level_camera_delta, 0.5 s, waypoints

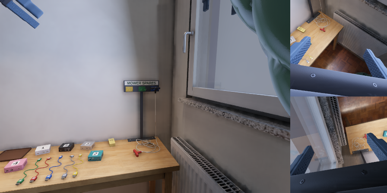R 271 -248 544, 0 100 0, -97 0 -23, 110. L -297 -157 401, 58 61 53, 64 6 -77, 110. Camera 1285, 0 13 99, 100 0 0

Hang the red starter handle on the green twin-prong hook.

R501500501500500500500 L557631620490508509500
